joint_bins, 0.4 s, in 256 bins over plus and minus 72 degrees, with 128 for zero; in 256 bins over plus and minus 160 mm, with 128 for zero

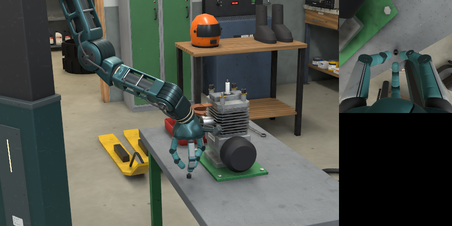R joints 83 13 61 41 -63 98, 191 -373 43, 0 0 -100, -96 28 0, 23, tips 0 -20 152, 17 10 152, -17 10 152. Torso joints 828. Base. Camera -1030 -1163 664, 78 55 -30, 57 -82 -3

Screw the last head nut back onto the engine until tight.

128 129 125 129 129 125 41 128 128 128 128 128 128 128 128 128 128 128 128 128
